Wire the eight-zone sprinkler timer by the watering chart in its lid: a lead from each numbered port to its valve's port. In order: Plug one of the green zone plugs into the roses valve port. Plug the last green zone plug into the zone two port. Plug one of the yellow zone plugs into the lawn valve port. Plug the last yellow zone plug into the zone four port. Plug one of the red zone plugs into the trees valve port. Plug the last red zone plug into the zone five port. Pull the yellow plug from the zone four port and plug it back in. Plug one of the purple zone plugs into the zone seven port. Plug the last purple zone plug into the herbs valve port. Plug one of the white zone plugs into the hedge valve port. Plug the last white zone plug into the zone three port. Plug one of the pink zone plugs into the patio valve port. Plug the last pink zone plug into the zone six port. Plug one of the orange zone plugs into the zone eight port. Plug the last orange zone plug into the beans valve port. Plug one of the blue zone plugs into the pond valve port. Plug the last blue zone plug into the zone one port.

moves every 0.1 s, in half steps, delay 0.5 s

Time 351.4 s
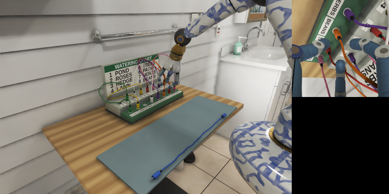C524 R529579473478594527432465565037t500474647i522513647m475514647e600481413

Rt500499500
hold
R503502497501496496500t500503500i498498500m502499500
R522508478506482483500t500502499i498499499m502499499
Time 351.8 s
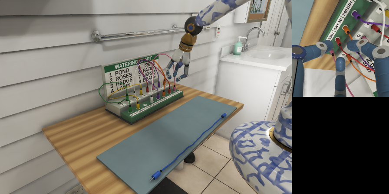C524 R538567465477594527432465565027t500478646i518510646m481511646e608472402

R543516455512464470500t500506498i493496497m508496497
R554520442513456462500t500501500i499500500m501499500
R554522442512454460500t500504499i495497498m505497498
R553522444509454461500t500499501i501501501m499501501
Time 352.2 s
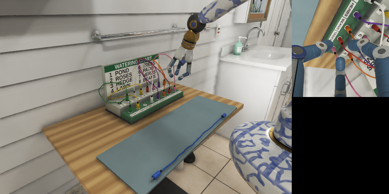C524 R539566463478594526432466565030t500477647i519511647m480511647e608470400

R554520442507454460500t500502499i498499499m502499499
R556520441504454457500t500506498i493496497m508496497
R554522442502454456500t500501500i500500501m500500501
R553524444500456456500t500503499i496497498m504497498
